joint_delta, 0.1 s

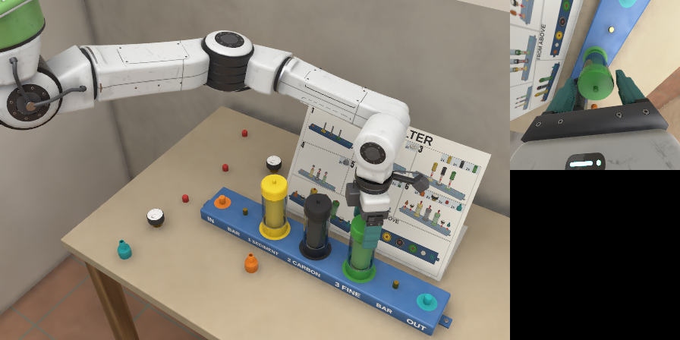R joints 30 80 96 61 -85 -80 148, 593 -534 172, 0 0 -100, -86 -51 0, 73. Torso joints 504. Base. Camera -144 -689 1002, 65 35 -68, 45 -89 -3

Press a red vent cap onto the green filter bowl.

R480551499541461474471500 T498 B500500500
